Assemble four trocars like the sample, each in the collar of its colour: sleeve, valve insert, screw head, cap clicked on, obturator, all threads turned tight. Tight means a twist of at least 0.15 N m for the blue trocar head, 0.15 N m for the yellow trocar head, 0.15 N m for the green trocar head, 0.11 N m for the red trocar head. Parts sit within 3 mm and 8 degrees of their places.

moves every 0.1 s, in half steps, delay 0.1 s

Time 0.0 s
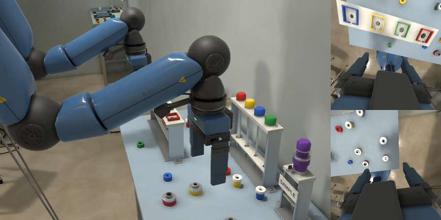C525 R519597387500600500530500405094e444561374 L475597494500600500530500405094e401564477

hold
R500494500 L500494500
R500480500e500482500 L500480500e500482500
R500464500e500464500 L500464500e500464500
R500454500e500456500 L500454500e500456500
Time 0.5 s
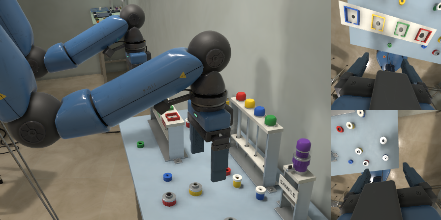C525 R519592387500600500530500405094e444557374 L476593494500600500530500405094e402560477

R497456499e500458500 L497456499e500458500
R498466501e497462499 L497466499e497460499
R500484500e497478499 L500484500e497476499
hold
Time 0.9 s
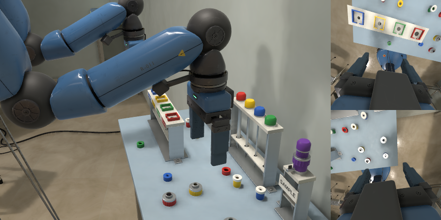C525 R519585387500600500530500405094e444549374 L475585494500600500530500405094e401552477

hold
hold
hold
hold
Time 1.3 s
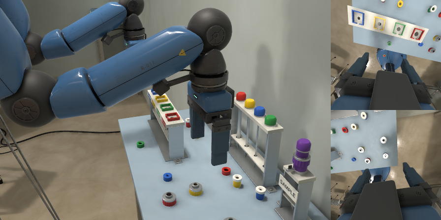C525 R519585387500600500530500405094e444549374 L475586494500600500530500405094e401552477

B502502499
B508506498
B514512497
B520517496
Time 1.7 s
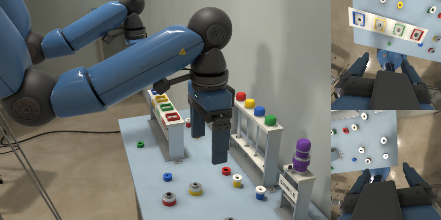C525 R520585388500600500529500404094e446549377 L477585496501600501529500404094e404552480

B525521495
B529524495
B531526494
B532527493
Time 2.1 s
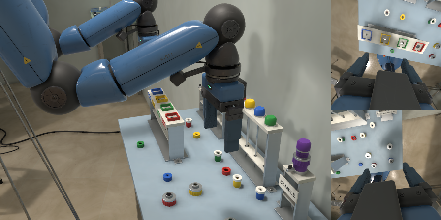C525 R530585401500600500528500404094e454549390 L488586509500600500528500404094e414552493

B532527493
B531526494
B529524494
B525521495
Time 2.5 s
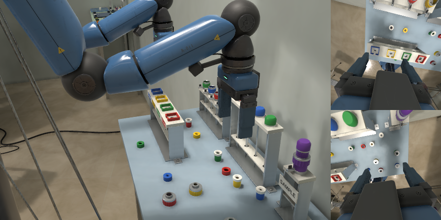C525 R539585413500600500526500403094e463549403 L500586522500600500526500403094e425552507

B521517496
B515513497
B509508498
hold
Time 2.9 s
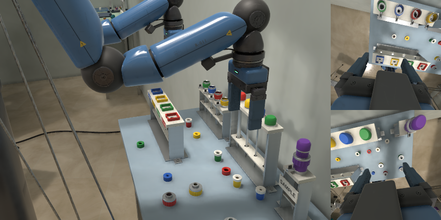C525 R544586420500600500525500403094e468549410 L506586529500600500525500403094e431552515

hold
hold
hold
hold
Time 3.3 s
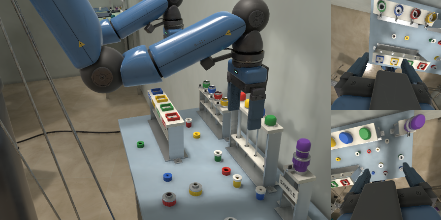C525 R543585418500600500525500403094e468549410 L505585528500600500525500403094e431552515

hold
hold
hold
hold
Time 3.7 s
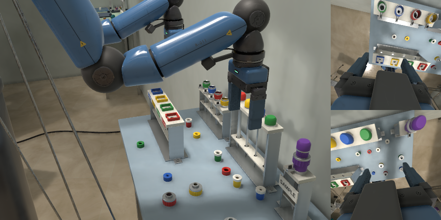C525 R544585419500600500525500403094e468549410 L506586529500600500525500403094e431552515

L502500499500500500460
L517510501501500495460
L537520503502500492460
L560532506503500486500
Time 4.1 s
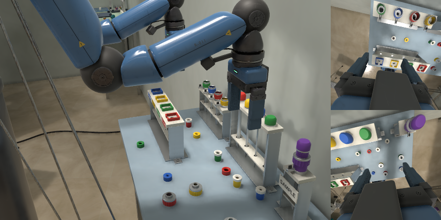C525 R544585419500600500525500403094e468549410 L510588528503600501525500403091e432552515

L580542508505500481460
L590550509505500478465
L594550509505500478500
L584544508505500478500
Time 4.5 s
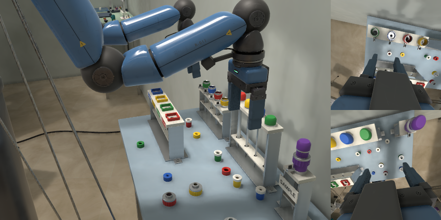C525 R544585419500600500525500403094e468549410 L529599531518598505525500403042e440549516

L572538508505500481500
L552528506503500486500
L534516503503500489500
L515508502
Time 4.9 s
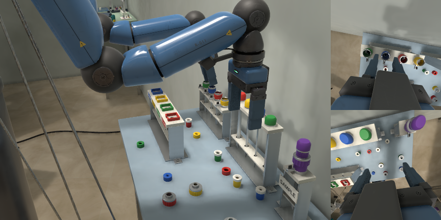C525 R544585419500600500525500403094e468549410 L541605532528596507525500403042e445547516

hold
L500498500
hold
hold
L500514500
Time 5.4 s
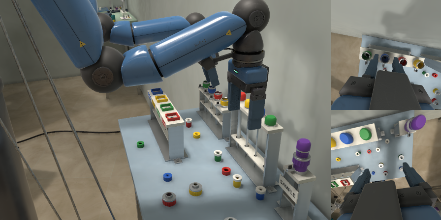C525 R544585419500600500525500403094e468549410 L541605532529595508525500403042e445547516

L501528502
L501530502
L500524500
L500514500
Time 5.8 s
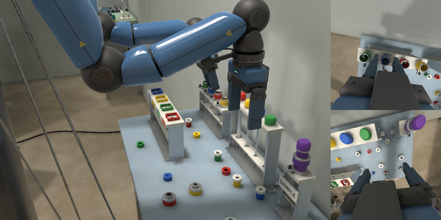C525 R544585419500600500525500403094e468549410 L542611532529595507525500403042e446547516

L500504500500500500460
L500500500500500500460
L500502500500500500460
hold
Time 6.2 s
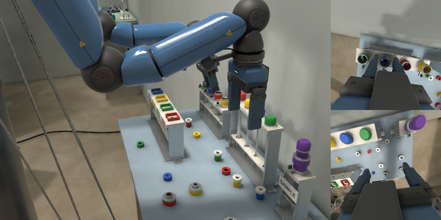C525 R544585419500600500525500403094e468549410 L542612532529595507525500403038e446547516

L497500499500500500469
hold
L500500500
L500500500
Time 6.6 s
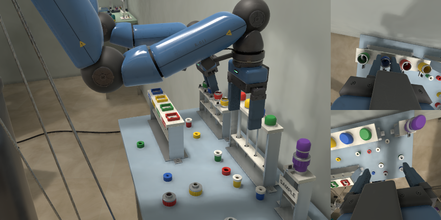C525 R544585419500600500525500403094e468549410 L542612532529595507525500403029e446547516

hold
hold
L500480500
L500458500
L500440500
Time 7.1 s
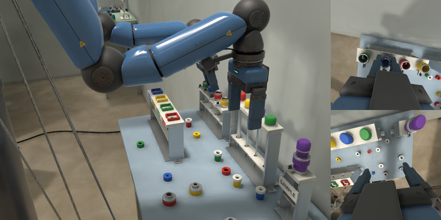C525 R544585419500600500525500403094e468549410 L542608532529595507525500403029e446547516

L500428500
L500422500
L500424500
L500432500
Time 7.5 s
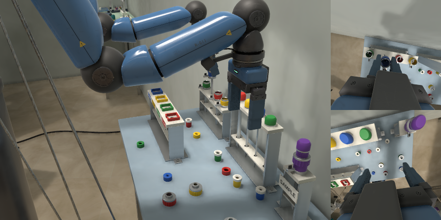C525 R544585419500600500525500403094e468549410 L542592532529595508525500403029e446547516

L496440500
L480460498
L461478498
L437484496
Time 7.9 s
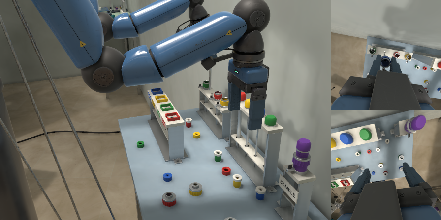C525 R544585419500600500525500403094e468549410 L537582532529595508525500403029e444548516

L417484494
L404484495
L398484494
L395484493
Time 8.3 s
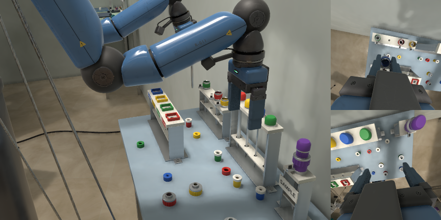C525 R544585419500600500525500403094e468549410 L517579531529595508525500403029e427553514

L398484494
L405484494
L413486494
L432492496
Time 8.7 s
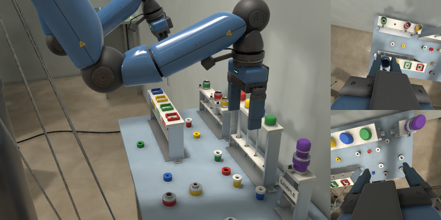C525 R544585419500600500525500403094e468549410 L496575529529595507525500403029e409556511

L454500497
L477512497
L493522500
L498516501
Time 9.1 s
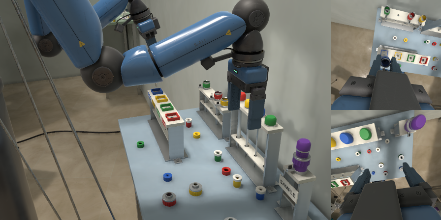C525 R544585419500600500525500403094e468549410 L490577529529595507525500403029e402556510

hold
hold
hold
hold
L502508499
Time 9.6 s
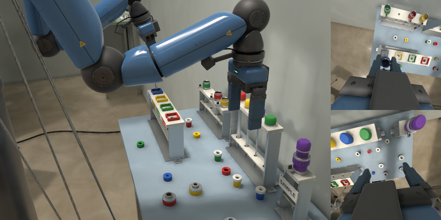C525 R544585419500600500525500403094e468549410 L490578529529595507525500403029e402555509

L502518499
L500520500
L500516500
L498514501
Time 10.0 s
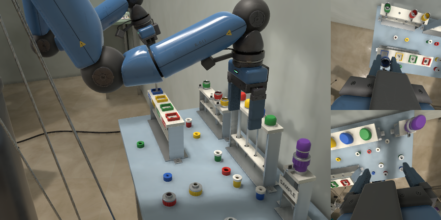C525 R544585419500600500525500403094e468549410 L490582529529595507525500403029e400555509

L498512501
L500508500
hold
hold
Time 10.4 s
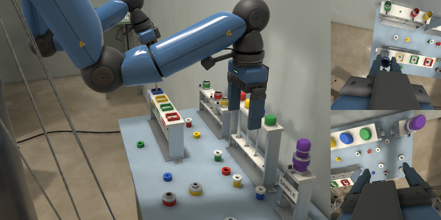C525 R544585419500600500525500403094e468549410 L490584529529595507525500403029e399555509

hold
L499520498
L499544498
L498564501
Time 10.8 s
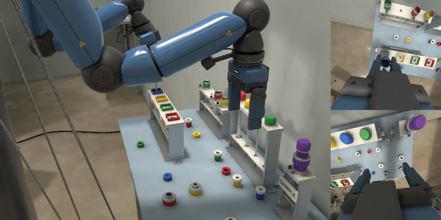C525 R544585419500600500525500403094e468549410 L490589529529596508525500403029e398555509

L498574501
L500570500
L500554500
L499538498
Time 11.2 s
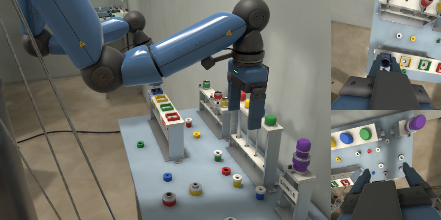C525 R544585419500600500525500403094e468549410 L490604529529596507525500403029e395555508

L499526498
L498514501
hold
hold
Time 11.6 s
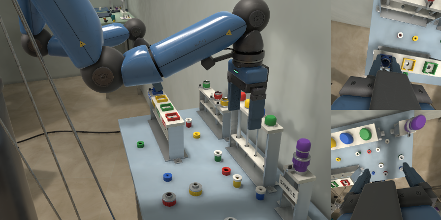C525 R544585419500600500525500403094e468549410 L490607529529595508525500403029e395555508

hold
L500502500501500502513
hold
hold
hold
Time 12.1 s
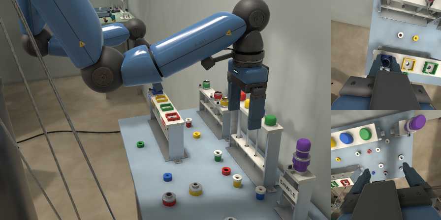C525 R544585419500600500525500403094e468549410 L490607529529596508525501403029e395555508

hold
hold
L499486498
L499466498
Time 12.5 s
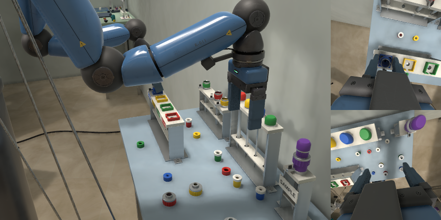C525 R544585419500600500525500403094e468549410 L490607529528596508525501403042e395555508

L503458498
L510462497
L526476489
L550492479
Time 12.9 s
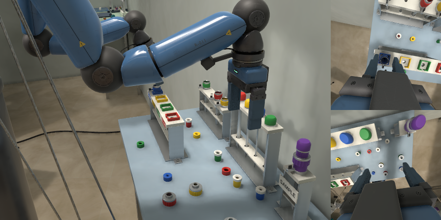C525 R544585419500600500525500403094e468549410 L491599528528596508525501403042e398555509

L573500470
L590504463
L600504456
L602504455
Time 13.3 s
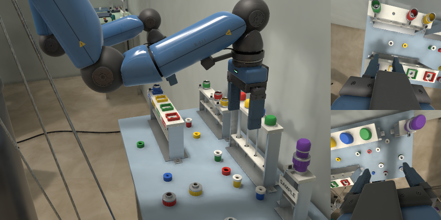C525 R544585419500600500525500403094e468549410 L509600521528596508525501403042e416555511

L602504455
L602504455
L600504456
L595504457
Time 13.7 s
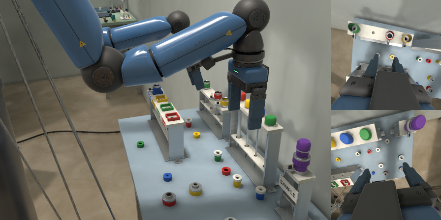C525 R544585419500600500525500403094e468549410 L531601511528596508525501403042e438550509

L585504463
L565504473
L541510482
L516520492
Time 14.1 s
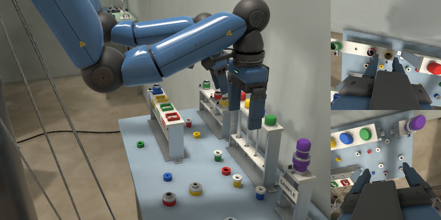C525 R544585419500600500525500403094e468549410 L548602504528596508525501403042e453543506

L502520499
hold
hold
hold
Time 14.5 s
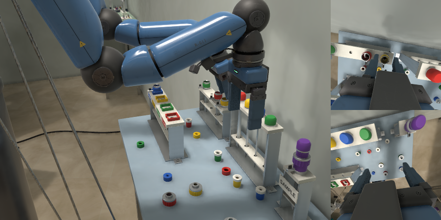C525 R544585419500600500525500403094e468549410 L549605503528596508525501403042e453543506

hold
hold
L500514500
L498530501
L498530501497498499500
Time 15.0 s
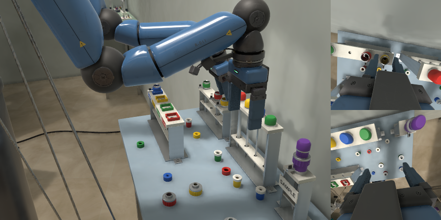C525 R544585419500600500525500403094e468549410 L549609503528596508525501403042e454543506

L498524501
L498514501500500500500
L500504500500500500460
L500502500500500500460
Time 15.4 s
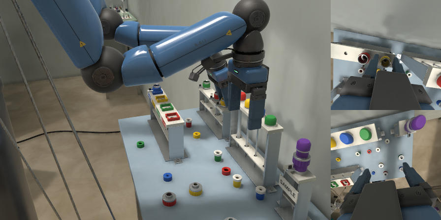C525 R544585419500600500525500403094e468549410 L549612503528596507526500403042e454543506

L500502500500500500460
hold
hold
L500500500500500500471
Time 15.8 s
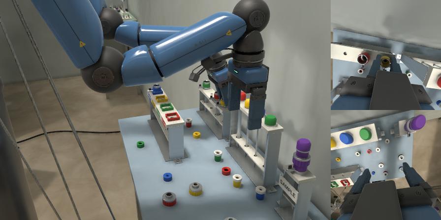C525 R544585419500600500525500403094e468549410 L549612503528596507526500403029e454542506

hold
hold
L498480501
L498456501
L500438500
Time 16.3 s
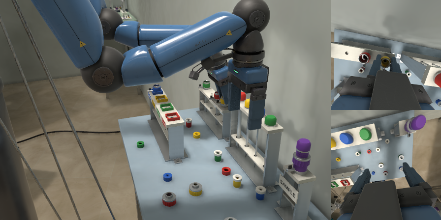C525 R544585419500600500525500403094e468549410 L549608503528596507526500403029e453543506

L500426500
L499420498
L499422498
L500432500
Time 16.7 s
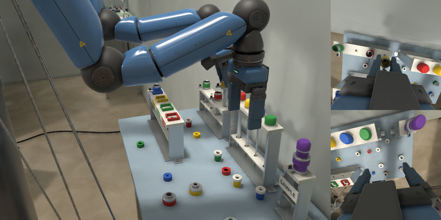C525 R544585419500600500525500403094e468549410 L549591503529596507526500403029e453543506

L496442500
L477462504
L455480506
L429486510
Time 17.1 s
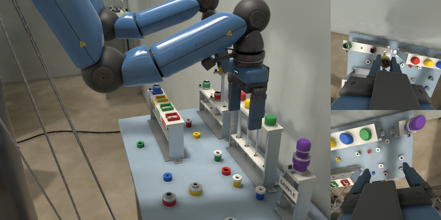C525 R544586419500600500525500403094e468549410 L544582504528596507526500403029e450545507

L411484511
L401484513500502500500
L396484513
L394484514
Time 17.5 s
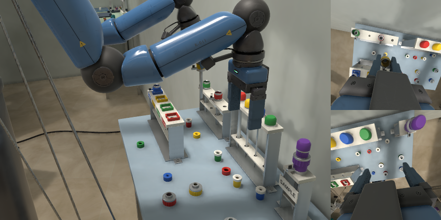C525 R544585419500600500525500403094e468549410 L523579507529595507525499403029e432552509

L397486515
L402486515
L409488512
L429492510
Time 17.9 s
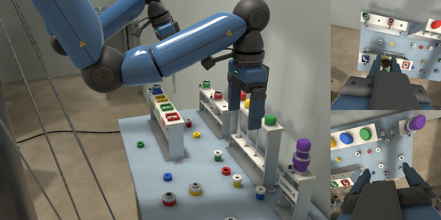C525 R544585419500600500525500403094e468549410 L501575510529595507525499403029e413555510

L450500507
L474512504
L491522501
hold
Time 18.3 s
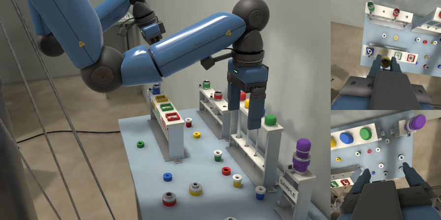C525 R544585419500600500525500403094e468549410 L494578511529596507525500403029e406556511

L500504500
hold
hold
hold
L500510500
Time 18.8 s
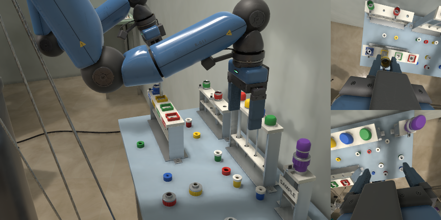C525 R544585419500600500525500403094e468549410 L494578511529596507525500403029e405556511

L500522500
L500522500
L500516500
L500514500
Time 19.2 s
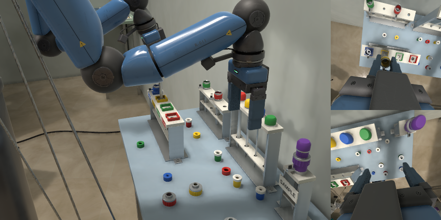C525 R544585419500600500525500403094e468549410 L494582511528596507525500403029e403556511

L500512500
L500508500
hold
hold
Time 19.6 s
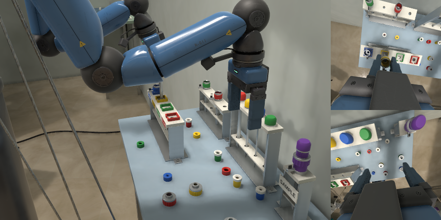C525 R544585419500600500525500403094e468549410 L495585511529596507525500403029e403556511

hold
L500520500
L500544500
L500564500
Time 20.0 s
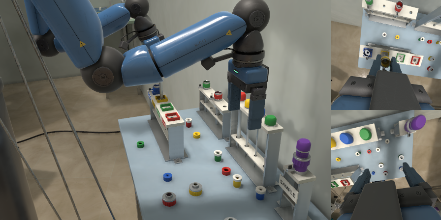C525 R544585419500600500525500403094e468549410 L495590511528596507525500403029e401555511

L499574498
L497568499
L498556501
L500540500
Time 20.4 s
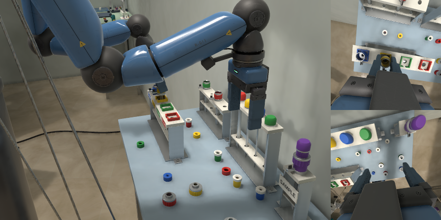C525 R544585419500600500525500403094e468549410 L495604511528596507525500403029e398555511

L500526500
L500512500
hold
hold
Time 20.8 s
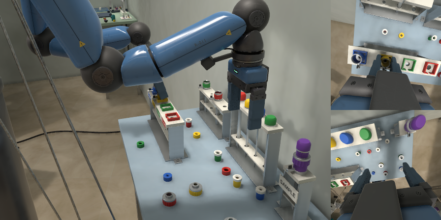C525 R544585419500600500525500403094e468549410 L495607511529596507525500403029e398555511

hold
L497504499500500500513
hold
hold
hold
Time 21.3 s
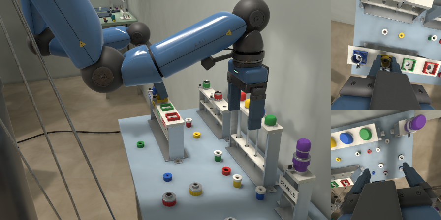C525 R544585419500600500525500403094e468549410 L495607511529595507525500403029e398555511

hold
hold
L499492503
L499474503
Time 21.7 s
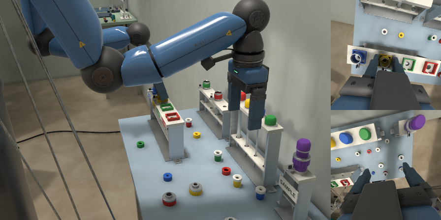C525 R544585419500600500525500403094e468549410 L494607510529596507525500403042e398555511

L502460503
L506460506
L517472513
L532488525
